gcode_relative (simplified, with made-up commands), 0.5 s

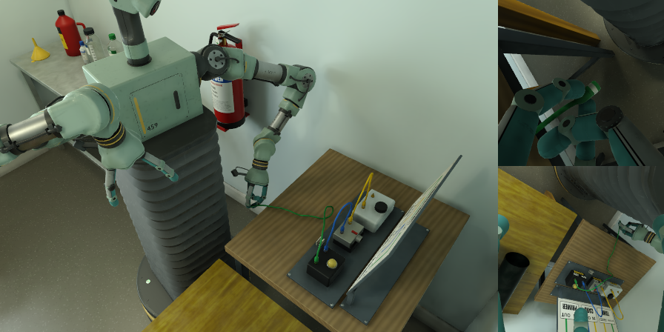R 338 -185 1278, -15 22 -96, -20 95 25, 142, tips 0 -82 147, 71 41 147, -71 41 147. L 220 216 759, 26 -51 -82, -96 -2 -29, 18, tips 0 -29 102, 11 2 145, -11 1 145. Base. Camera 1003 -361 1890, -58 43 -69, 63 78 -4

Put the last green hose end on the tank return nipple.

T2 G91 G1 X3.5 Y5.7 Z39.2 A6.5 B4.5 C6.0 S20.1
